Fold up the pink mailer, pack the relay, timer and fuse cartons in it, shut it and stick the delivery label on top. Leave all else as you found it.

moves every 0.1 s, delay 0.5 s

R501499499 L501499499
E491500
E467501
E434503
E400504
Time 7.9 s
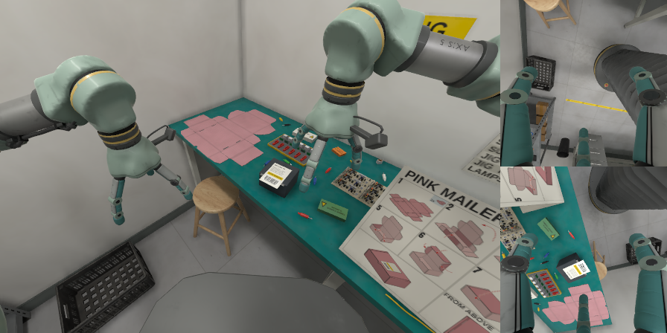C543 R539570326500600500400500506142t500418647i571541647m429541647e603526300 L444587318500600500600500494142t500582647i571459647m429459647e380544295 E504543

E376505
E365506
E370506
E390505
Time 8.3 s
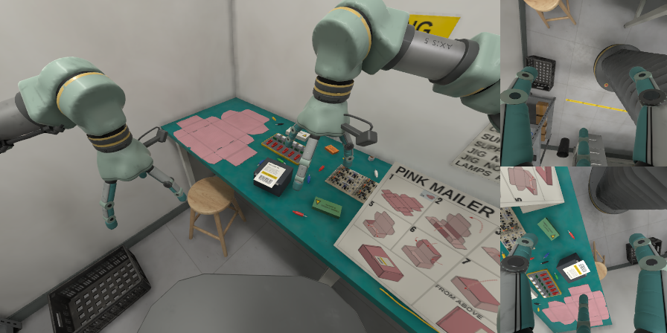C543 R528570330500600500400500495142t500418647i571541647m429541647e594526311 L435587311500600500600500505142t500582647i571459647m429459647e374544281 E497543

E423503
hold
R501499499
hold
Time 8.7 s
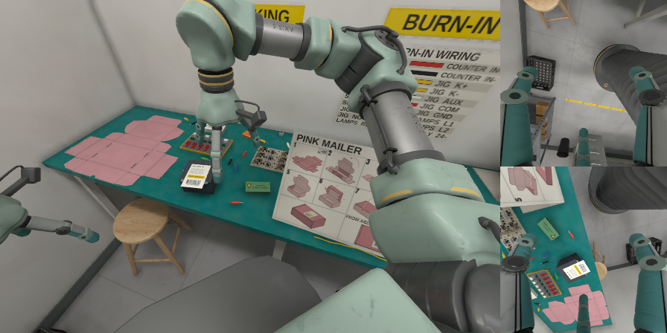C545 R472570330500600500416500445142t500418647i571541647m429541647e538525347 L401586266500600500583500555142t500582647i571459647m429459647e364544209 E467544

hold
hold
hold
hold
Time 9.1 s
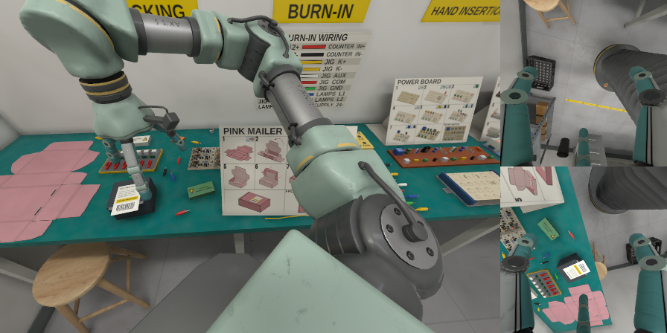C545 R446570318500600500434500425142t500418647i571541647m429541647e506525352 L394586239500600500566500575142t500582647i571459647m429459647e373544174 E452545

R502498499500481500500t500508500i493496500m507496500 L501498499500479500500t500492500i493504500m507504500
R502497500500461500500t500512500i490494500m510494500 L501497499500459500500t500488500i489506500m511506500
R501496500500446500500t500511500i491495500m509495500 L501497499500443500500t500489500i490506500m510506500
R501496500500442500500t500508499i491495499m509495499 L502497500500439500500t500492500i491505500m509505500
R501496499500442501500t500506500i491495500m509495500 L502497500500438500500t500494500i490506500m510506500
R502497499500445500500t500505500i491495500m509495500 L502497500500437500500t500495500i490506500m510506500
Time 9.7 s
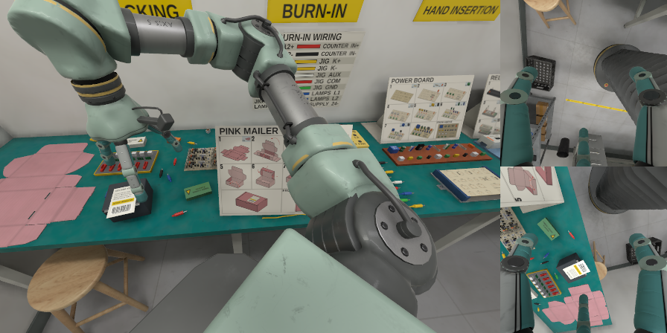C545 R445570318500600500437500422142t500420647i569540647m431540647e505525352 L394586238500600500562500578142t500580647i569460647m431460647e373544173 E451545

R502497500500461500500t500506500i490494500m510494500 L501497500500437501500t500494500i491506500m509505500e498513507
R502498500500479500500t500507500i490494500m510494500 L502497500500441500500t500493500i490506500m510506500
Rt500508500i490494500m510494500 L501498500500458500500t500492500i490506500m510506500
Rt500508500i490494500m510494500 Lt500492500i490505500m510506500
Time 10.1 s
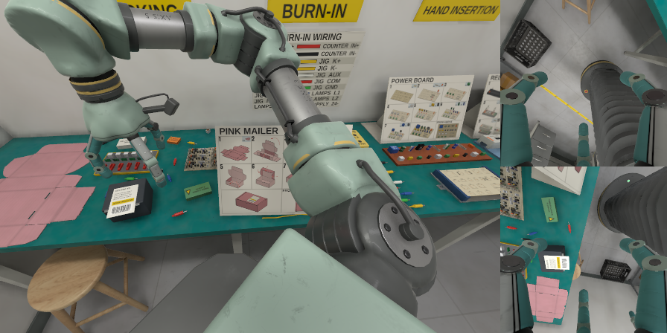C545 R445569318500600500498500400114t500434647i556532647m444532647e506521351 L394585238500600500498500600114t500566647i555468647m445468647e373547174 E451545

Rt500508500i490494500m510494500 Lt500491500i490506500m510506500
Rt500508500i490494500m510494500 Lt500491500i489506500m511506500
Rt500508500i495497500m505497500 Lt500492500i495503500m505503500
Rt500512500i495497500m505497500 Lt500488500i495503500m505503500
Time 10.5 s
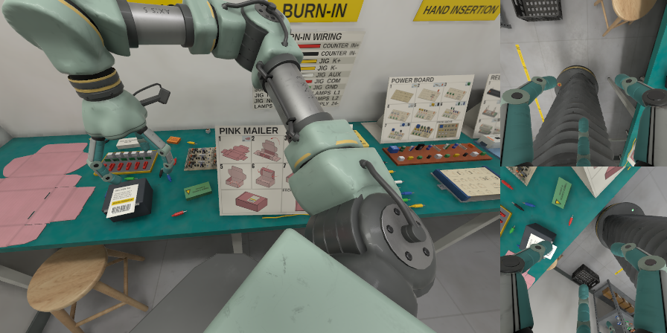C545 R445568318500600500532500405090t500442647i544525647m456525647e507519351 L394584238500600501435500576089t500558647i543475647m457475647e372551176 E451545

Rt500512500i496498500m504498500 Lt500488500
Rt500503500i495497499m505497499 L502498499t500497499i493504498m507504498
R502498499t500512497i482490494m518490494 L503497499t500488496i483510493m517510493
Rt500504499i496498499m504498499 Lt500497500i501499500m499500500
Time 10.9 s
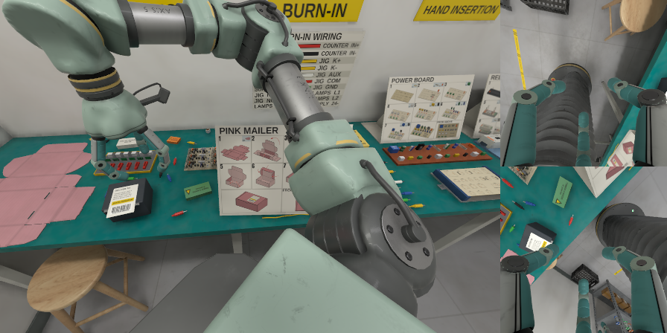C545 R445568318500600500532500405066t500453647i533519647m467519647e507519351 L394584238500600501431500572065t500547647i532482647m468482647e372551176 E451545

Rt500512497i490494496m510494496 Lt500498501
Rt500498502i509505503m491505503 Li509495503m491495503
Rt500497502
hold
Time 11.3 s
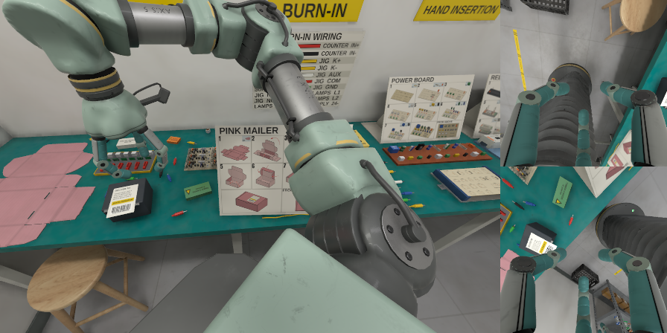C545 R445568318500600500532500405047t500464646i525514645m475514645e507519351 L394584238500600500431500572044t500536646i524487645m476486645e372551176 E451545

Rt500498500
B501502499
B504507495
B509514489
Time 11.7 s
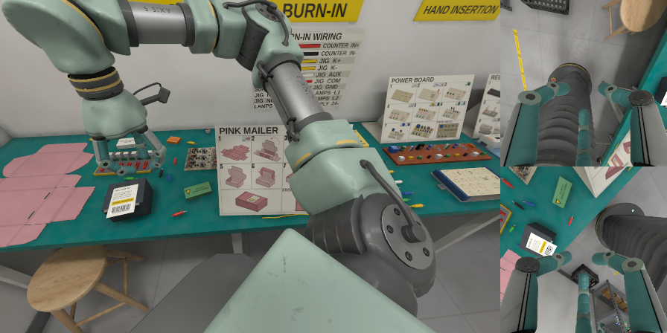C545 R446568318500600500532500405045t500468647i525515646m475515646e507519351 L394584238500600500431500572051t500534647i529483646m471484646e372551176 E451545

B514522483
B519529477
B523536472
R499499498 B527542468
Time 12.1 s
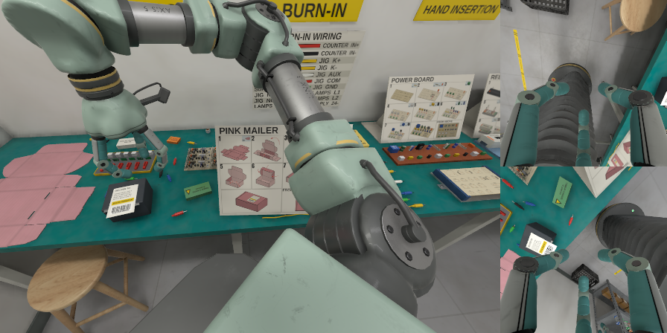C545 R445568318500600500532500405051t500466647i529517647m471517647e506519351 L394584238500600500431500572051t500534647i529483646m471484646e371551176 E451545

B531547464
B534552460
B537555456
B539558454
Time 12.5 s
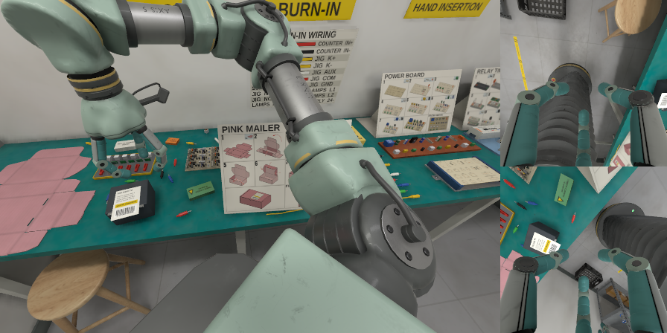C545 R445568318500600500532500405051t500466647i529517647m471517647e506519351 L394584238500600500431500572051t500534647i529483646m471484646e371551176 E451545

B540560453
B540560453
B540560453
B539559454
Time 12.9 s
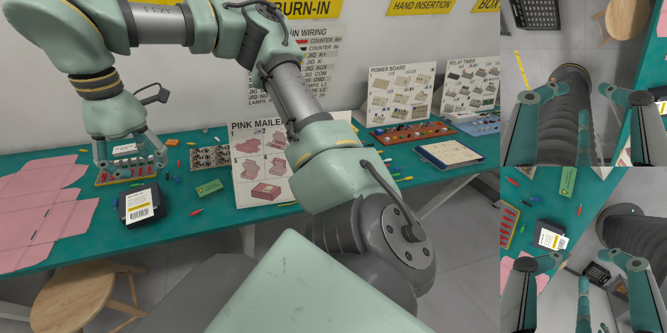C545 R445568318500600500532500405051t500466647i529517647m471517647e506519351 L394584238500600500431500572051t500534647i529483646m471484646e372551177 E451545

B538557455
B536554458
B533550461
B530545465
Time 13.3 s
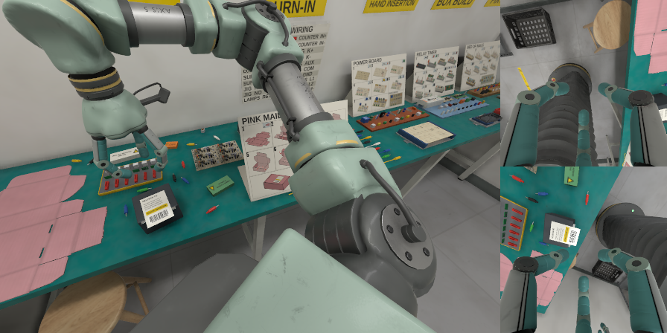C545 R446568318500600500532500405051t500466647i529517647m471517647e507519351 L394584238500600501431500572051t500534647i529483646m471484646e372551177 E451545

B526539469
B521533474
B517526480
B512519486
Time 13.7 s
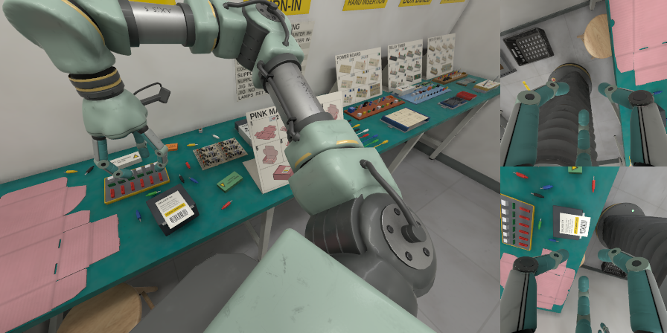C545 R446568318500600500532500405051t500466647i529517647m471517647e508519351 L395584238500600501431500572051t500534647i529483646m471484646e373551177 E451545

B507512491
hold
hold
hold
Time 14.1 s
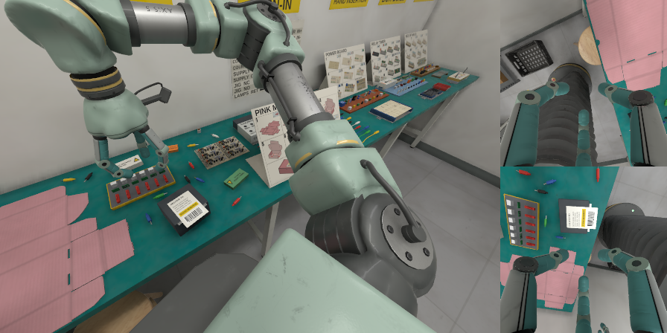C545 R446568318500600500532500405051t500466647i529517647m471517647e508519351 L395584238500600501431500572051t500534647i529483646m471484646e373550177 E451545

hold
hold
hold
E511501
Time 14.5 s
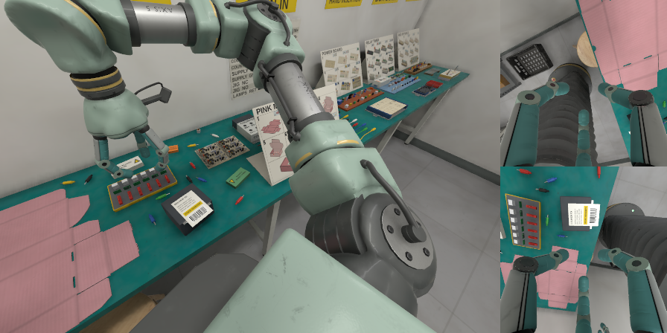C545 R446568318500600500532500405051t500466647i529517647m471517647e508519351 L395584238500600501431500572051t500534647i529483646m471484646e373550177 E451545

E535503
E568506
E601508
E627510
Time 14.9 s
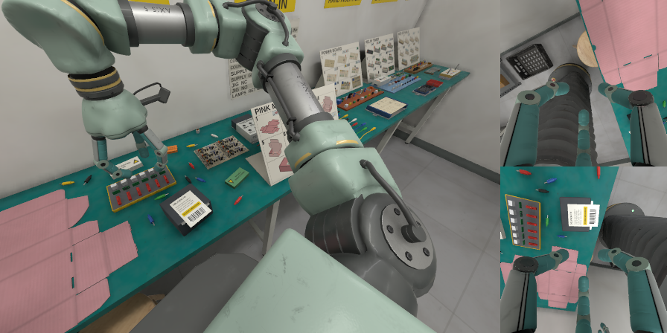C545 R446568318500600500532500405051t500466647i529517647m471517647e507519351 L394584238500600500431500572051t500534647i529483646m471484646e372551176 E451545

E640511
E638511
E622510
E594508
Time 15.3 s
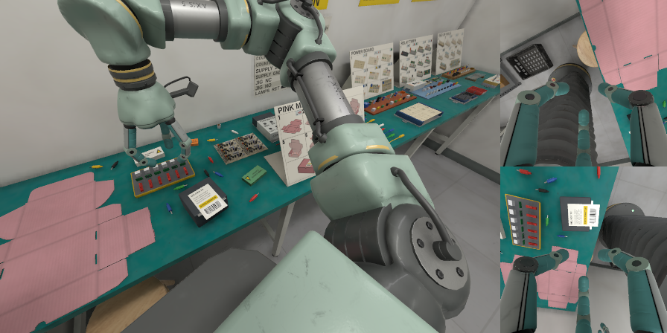C546 R467567328500600500510500401051t500466647i529517647m471517647e534519347 L399583262500600500448500586051t500534647i529483646m471484646e364550206 E464546

E558505
hold
hold
hold
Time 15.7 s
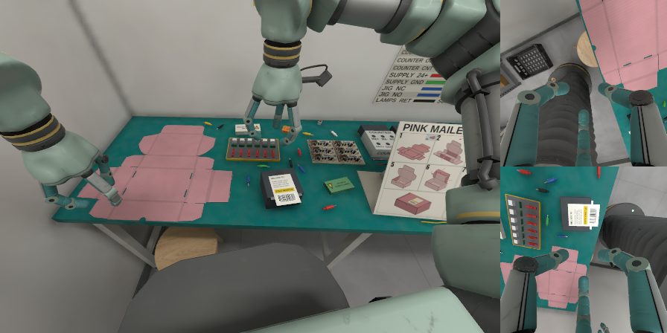C549 R528566331500600500454500411051t500466647i529517647m471517647e594518310 L435582312500600500503500600051t500534647i529483646m471484646e375549285 E497548

hold
hold
hold
R492516515505500501500 L494510521506492498500
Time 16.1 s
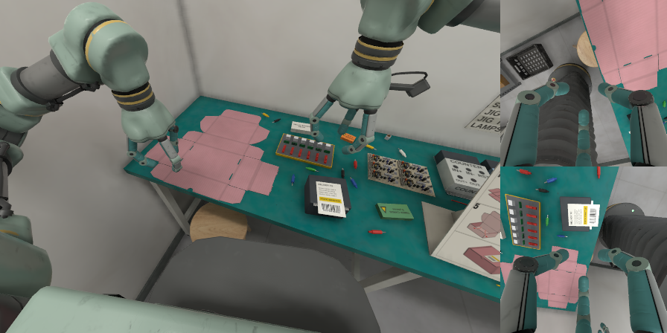C550 R548566324500600500438500422051t500466647i529517647m471517647e608517290 L453582324500600500523500597051t500534647i529483646m471484646e389549309 E508549

R483533532511500503500 L487523544511484496500
R476547546514500504500 L481533562515477494500
R473549550516500504500 L479536568516475493500
R473550550516499504500 L479535569517475493500
R474550549517499504500 L480535568517475494500
R475549547516499504500 L480534567517475494500
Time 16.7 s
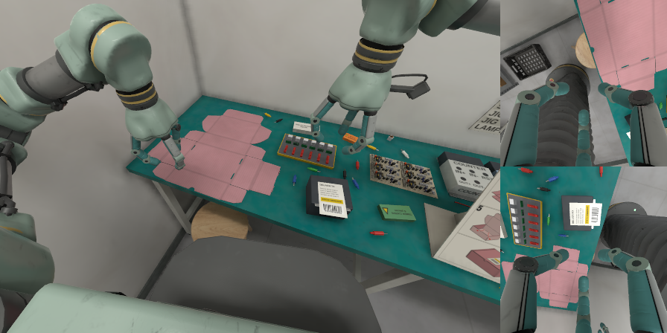C550 R546570329499600505437503422051t500466647i529517647m471517647e607521293 L451585330502600506516494599052t500534647i529483646m471483646e387551308 E509549

R476549546515500504500 L481535566517475494500
R477548544513500504500 L481534565516477494500e510528502
R478548543511500503500 L482533564515479495500e512519506
R479546541510500503500 L483531563514481496500
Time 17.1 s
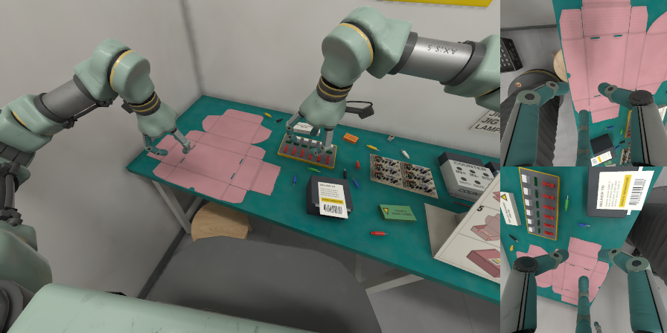C550 R537588346494597522438514423051t500466647i529517647m471517647e602534300 L445598354506597524486476596052t500534647i529483646m471483646e385562304 E509549

R480545539509500502500 L484529560512484496500e520516513
R481544537508500502500 L485528558510486497500e524515515
R482543536507500502500 L485527556509488497500e526510517
R482543536507500502500 L485526556509489497500e531509520
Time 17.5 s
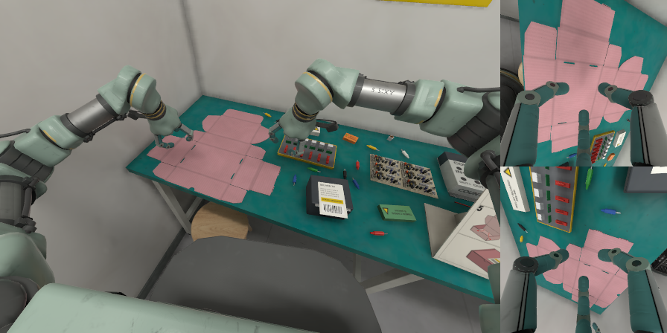C550 R528605362490593536437523426051t500466647i529517647m471517647e595548306 L437610377503591542459463583052t500534647i529483646m471483646e387571304 E509549

R483541534507500502500 L485525555508489497500e535507522
R488529524 L486524555508489497500e543507525
L487523552507490498500e550507526
L491514536506493499500
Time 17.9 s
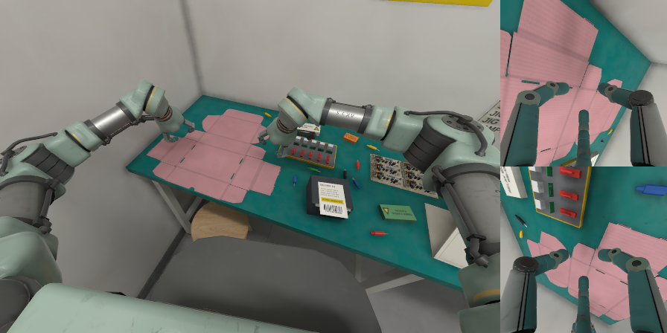C550 R521620376488589544437528428051t500466647i529517647m471517647e585561309 L432620398498585552444456570052t500534647i529483646m471483646e394575308 E509549

L496506517
hold
hold
hold
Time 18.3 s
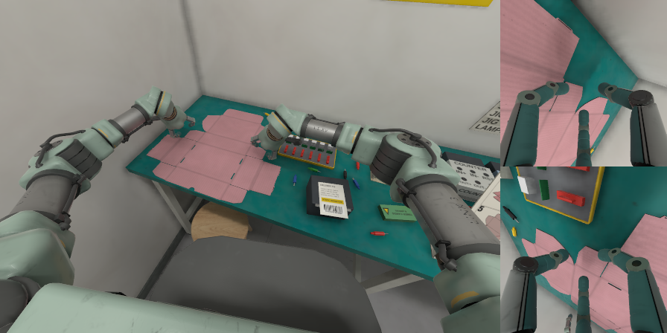C550 R516631385487586549436530429051t500466647i529517647m471517647e577570310 L426629417494581559434453558052t500534647i529483646m471483646e406577315 E509549

R501499499
hold
L502498498
L503497498
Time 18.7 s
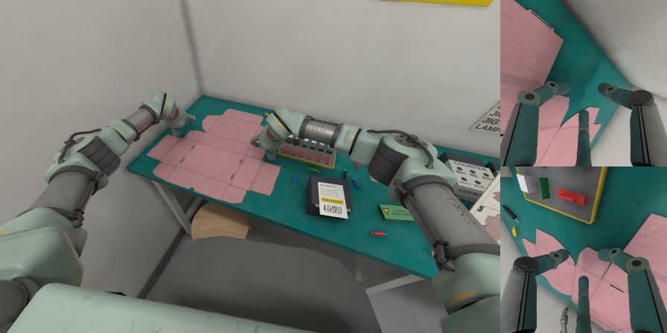C550 R516631386487586549436531429051t500466647i529517647m471517647e576570310 L424631422492579561432451555052t500534647i529483646m471483646e410578318 E509549

hold
hold
R502498499
hold
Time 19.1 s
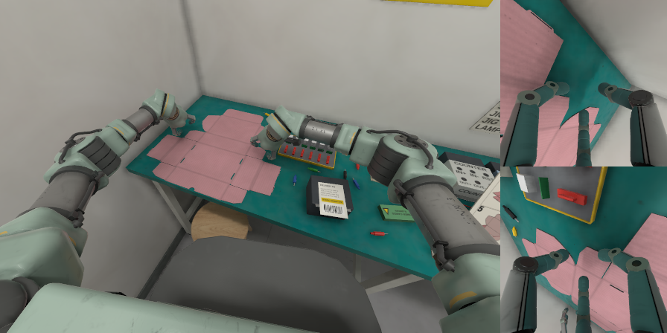C550 R516631386487586549436531429051t500466647i529517647m471517647e576570310 L425631422492579561432451555052t500534647i529483646m471483646e411578318 E509549

hold
R500504498 L501504498
R500510497 L501510497
R499516496 L502515497
R499516496 L502514497
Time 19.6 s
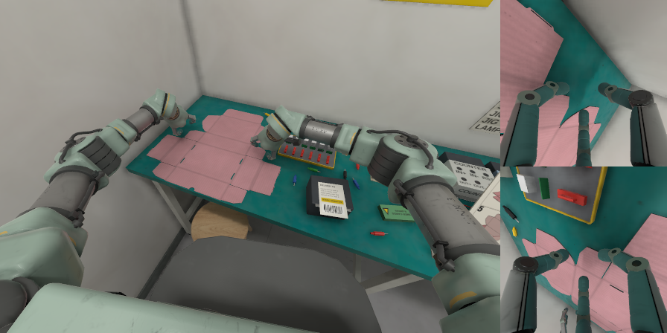C550 R516631386487586549436531429051t500466647i529517647m471517647e577570310 L425631422492579561432451555052t500534647i529483646m471483646e411578318 E509549

R497511495 L503509494
R495505494 L503505490
R492504494i503503501 L503504489i502496501
R490503494 L502503488
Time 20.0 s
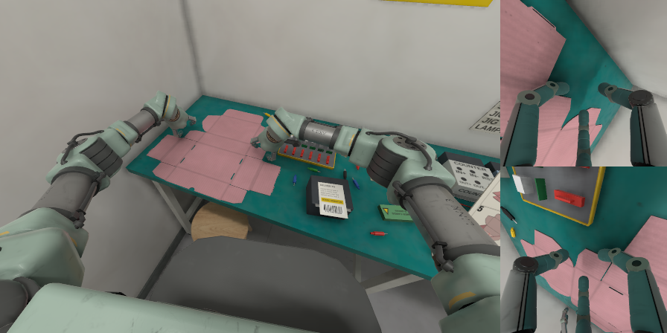C550 R516634385487586549436531429051t500466647i529517647m471517647e576572310 L425634422492579561432451555052t500534647i529483646m471483646e412580318 E509549

R490503495i504507502 L498503485499499499500i505492502
R492502498i505509502 L492502481498497498500i506491502
R493502501i506510503 L485502474496495497500i507490502
R493502503i506511503 L480503468495493496500i509490502
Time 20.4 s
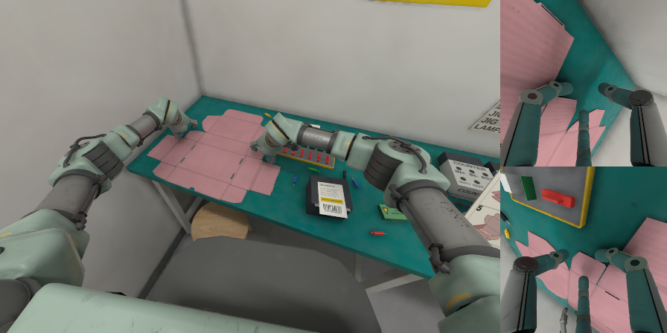C550 R515637385487586550436531430048t500466647i527511645m471517647e575574310 L426636421492579561433451555048t500534647i526488645m471483646e410581317 E509549

R491503505i506511503 L478504462494492496500i511490503
R490503506i503514503 L478503459494492495500i514490503
R490504507i502515503 L480504457494492495500i516491504
R491504507i503513503 L481504457493492495500i517491504
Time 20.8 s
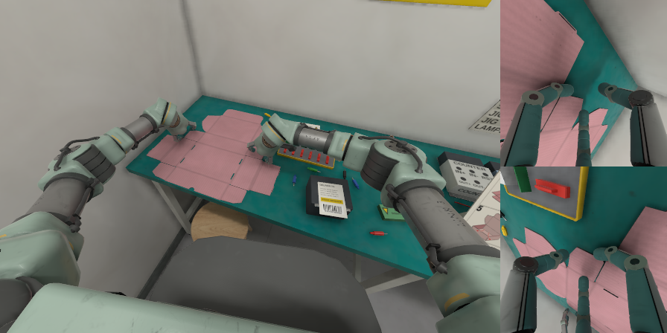C550 R512636385487586550436531429049t500466647i529510645m471517647e573574310 L424636416492580560431452554047t500534647i523487645m471483646e405582314 E509549

R490505507i503514503 L484505457493491496500i518491504
R490505507i503514503 L486505456493491496500i518490503
R490505507 L489506456493491495500i519490503
R490505507 L491506456493492495500i519490503
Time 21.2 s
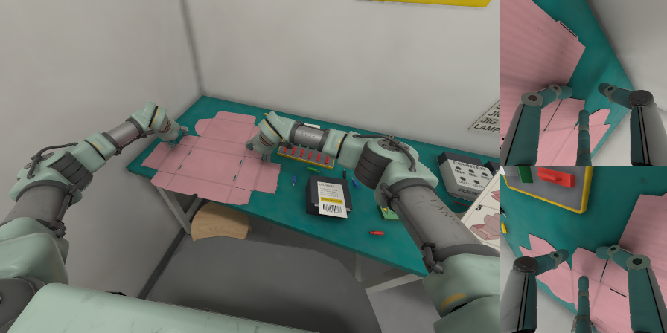C550 R510636387487586549436531429051t500466647i530513645m471517647e569573312 L417636403491583554423459550048t500534647i523484645m471483646e394581307 E509549

R490505507i503513504 L493507456493492495500
R490505508 L495507456493492495500i518489503
R490506508 L498507455492491495500i519488503
R490507508501500501500 L500507456493491495500
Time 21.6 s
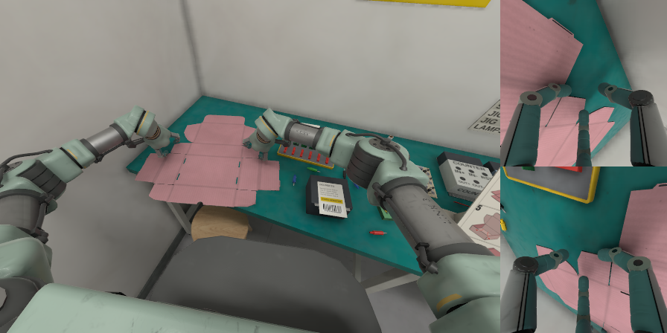C550 R508636390487586549437531429051t500466647i529516646m471517647e565573312 L412636390490587548417467544049t500534647i526484646m471483646e385579300 E509549

R490507507i504511503 L502507458493492496500i520487502
R491507506i504510503 L503507462494493496500
R492507505 L504507468494494497500i518487502
R493507504 L505507475495495497500
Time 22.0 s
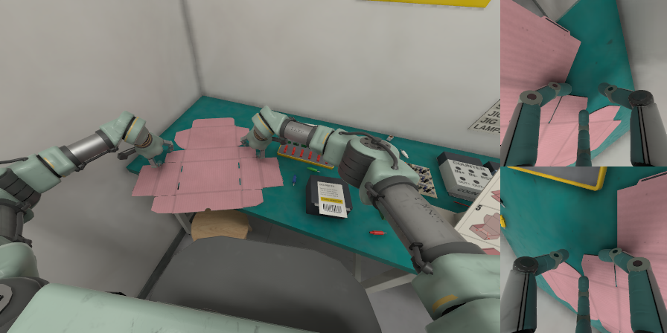C550 R506636393487586549437531429052t500466647i529518647m471517647e560573313 L411636376492591541411475538050t500534647i527485646m471483646e378577293 E509549

L504506483i519487503
R496507502i505509503
Li519487503
R497507501i505509502
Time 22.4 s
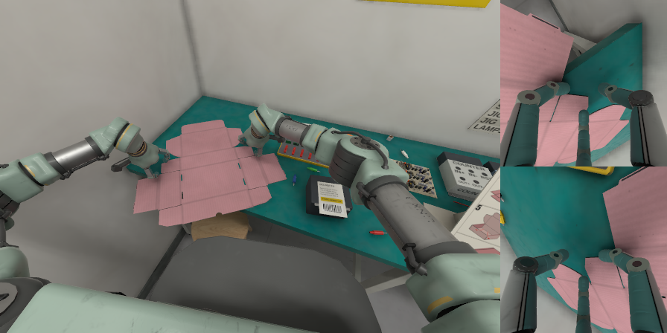C550 R504636395487587548437531429052t500466647i529518647m471517647e556573313 L411637364493594535407481531051t500534647i529484646m471483646e374576288 E509549

Li519486503
hold
R497501500t500492500i512513502m492504500 L501500496i520486503
R498491500t500483500i522518501m485509500 L502489496
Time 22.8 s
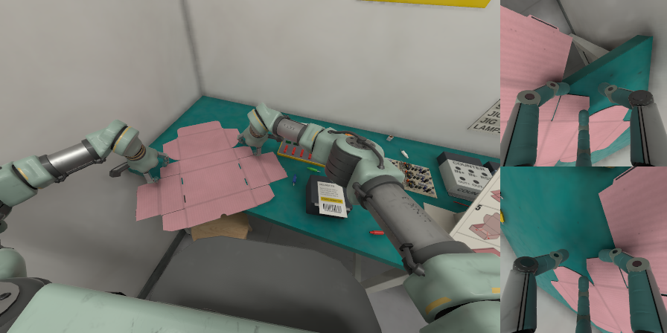C550 R503636395487587548437531429052t500466647i530518647m471517647e554573313 L412637361493594532406483529051t500534647i529484646m471483646e373575287 E509549

R498480500t500484500i526520499m485509500 L501478497
R499471498t500490500i526520498 L501467498i502498500
R501472497i520514497 L501470497i487508499
R501480497i505502499 L501480497i483511498
Ri491491501 Li486510498
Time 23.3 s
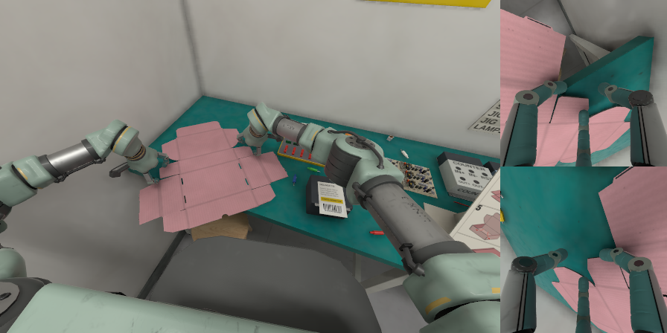C550 R503635395487586549437531429066t500458647i534520647m464520647e554572313 L412637359493595531406484529062t500534647i543474649m471483646e373575286 E509549

Ri488488501
Ri490491501
Ri495495500
L501498499
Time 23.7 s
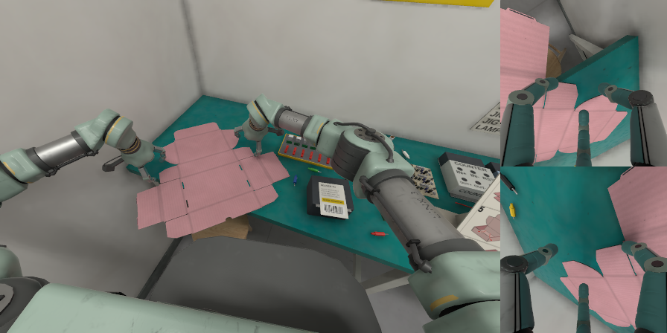C550 R502627395487586549436531429100t500448647i558539646m455526647e557567313 L413628359493595532406483529058t500534647i537478648m471483646e372571285 E509549

hold
R502498497
hold
hold
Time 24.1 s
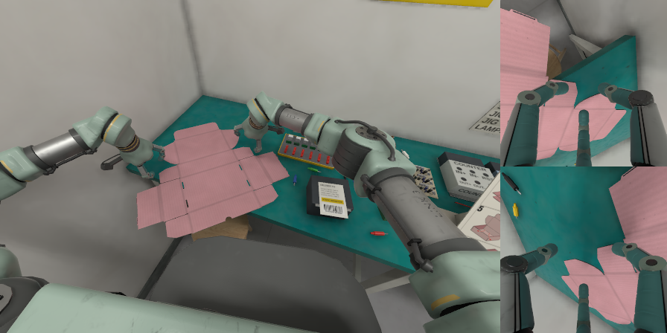C550 R502626395487586549436531429089t500448647i546527647m455526647e557567313 L413628359493595531406484529052t500534647i530483647m471483646e372571285 E509549

hold
hold
R502498498 L502498500
R504498498 L504498501 B500500502
R507498498500501500500 L506498502500501500500 B500500505
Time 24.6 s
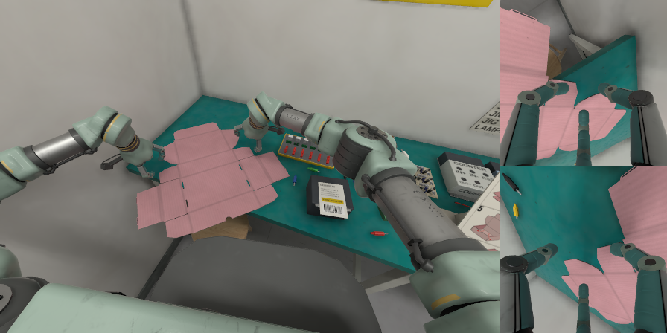C550 R502626395487586549436531429089t500448647i546526647m455526647e558567313 L413627359493595531406484529052t500534647i530483647m471483646e372571285 E509549

R509498498 L507499503500502500500 B500500507
R511498498500502500500 L509499504 B500500508
R514498498500502500500 L511499505501502500500 B500500509
R517498498500503500500 L514498506501503500500 B500500511
R520499498500503500500 L516498507500503500500 B500500512
R521499497500504500500 L517498509500504500500 B500500514
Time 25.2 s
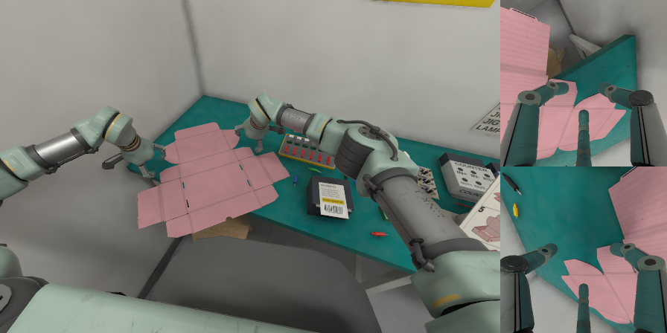C550 R504626395487586549436531430089t500448647i546526647m455526647e559567313 L414627359493595531406484530052t500534647i530483647m471483646e373571286 E509549

R523499497500504500500 L519498510500504500500 B500500516
R525498496500504500500 L521498510500504500500 B500500517
R527498496500504500500 L523498510500504500500 B500500518
R529498495500504500500 L525498511500505500500 B500500519
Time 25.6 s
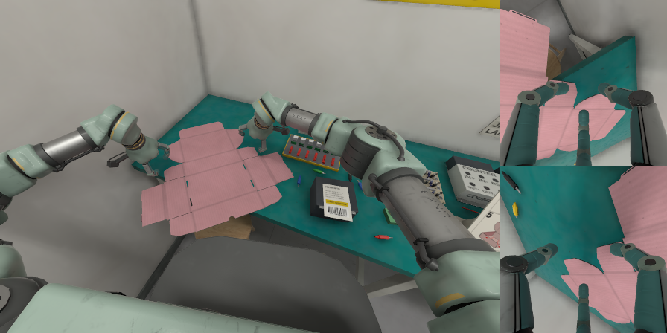C550 R508626394488586550434531431089t500448647i546526647m455526647e563567313 L417627362495595532407484533052t500534647i530483647m471483646e375572289 E509549

R530499495500505500500 L526499511501505500500 B500500521
R532499494500506500500 L527498512501505500500 B500500522
R533499493500506500500 L528499511500505500500 B500500523
R534498493500506500500 L530498512500506500500 B500500523
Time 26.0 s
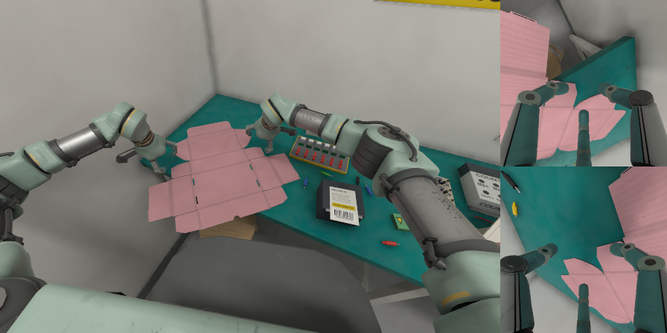C550 R516626394491586550431531434089t500448647i546526647m455526647e570567313 L424627365496595532409484537052t500534647i530483647m471483646e379574294 E509549

R535498492500506500500 L532498512500506500500 B500500524
R536498492500506500500 L532498511501506501500 B500500524
R536499490500506500500 L533498511501506500500 B500500525
R537499490500506500500 L533498510500506500500 B500500525
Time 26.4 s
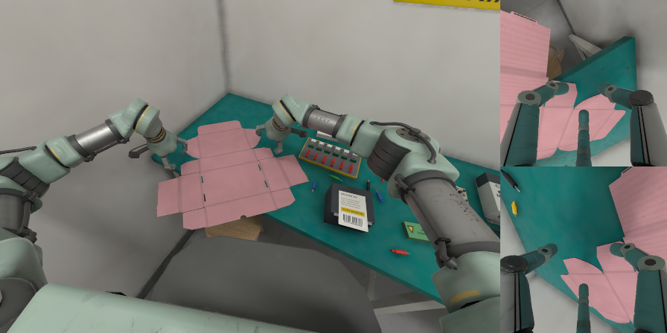C550 R526626393494586551427531439089t500448647i546526647m455526647e578567311 L432628370498595532411484542052t500534647i530483647m471483646e385576300 E509549

R536499489500506500500 L534499510500506500500 B500500525
R536499488500506500500 L534498509500506500500 B500500525
R536498488500506500500 L535498509501506500500 B500500525
R536498487500506500500 L534498508500506500500 B500500525
